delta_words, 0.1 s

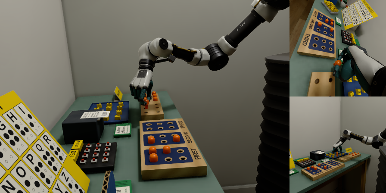R -12 284 885, 0 100 0, -38 0 -93, 8, tips 18 31 106, 18 62 108, 6 45 64, -10 41 58, -22 41 53. Base. Camera 365, -2 27 96, 100 6 0

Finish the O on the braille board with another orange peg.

R right 15 near 53 ccw 3 close 8t500501499i501495498m500500500r500500500l500500500 B500500500
